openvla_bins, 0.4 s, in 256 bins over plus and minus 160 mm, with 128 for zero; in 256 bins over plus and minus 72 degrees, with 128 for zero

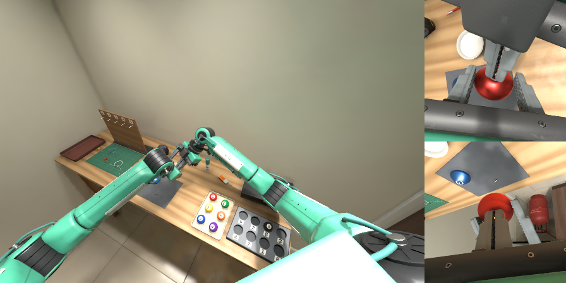R -161 124 715, -63 72 28, 52 67 -53, 2. L -175 137 716, 4 32 95, 67 70 -27, 54. Camera 1506, 0 -77 -63

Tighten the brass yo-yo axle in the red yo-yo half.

128 128 128 132 124 126 0 128 128 128 128 128 128 103
